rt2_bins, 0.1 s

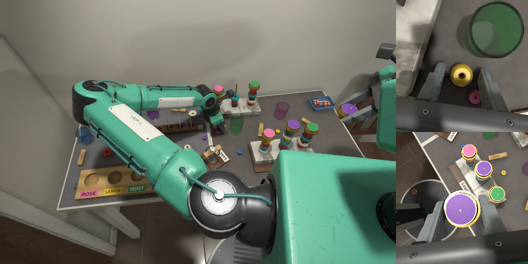R 370 -54 339, 7 49 -87, 99 -13 0, 46. L 535 269 22, 15 -34 -93, -92 -38 -1, 46. Base. Camera -59 250 788, 57 13 -81, 15 -99 -4

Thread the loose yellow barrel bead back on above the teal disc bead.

0 128 128 128 128 128 128 179 128 128 127 128 128 128 148 128 128 128
